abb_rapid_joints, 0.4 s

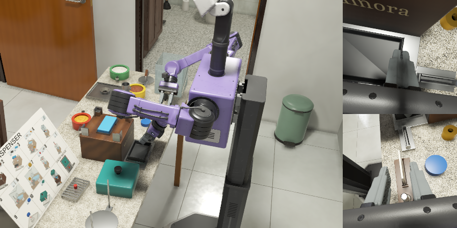R joints 93 103 59 135 107 58 -97, 303 -212 103, 1 77 -64, 100 -2 0, 34. L joints 99 6 54 127 20 93 107, 350 6 37, 54 1 -84, 2 -100 0, 2. Torso joints 818. Base. Camera -56 1389 1206, 16 -80 -57, -97 -23 5
T_ROB_R: MoveAbsJ [93.0,102.6,58.9,135.1,106.6,58.2,-96.8], vmax, fine, tool0;
T_ROB_R: g_MoveTo 34.0;
T_ROB_L: MoveAbsJ [99.4,5.6,53.9,126.6,20.3,92.7,106.7], vmax, fine, tool0;
T_ROB_L: g_MoveTo 1.6;
Set_torso [817.7];
Set_base [0.0,0.0,0.0];

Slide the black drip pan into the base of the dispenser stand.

T_ROB_R: MoveAbsJ [93.0,102.7,58.9,135.1,106.6,58.2,-96.8], vmax, fine, tool0;
T_ROB_L: MoveAbsJ [100.8,6.3,55.0,128.3,21.3,93.5,106.2], vmax, fine, tool0;
T_ROB_L: g_MoveTo 0.0;
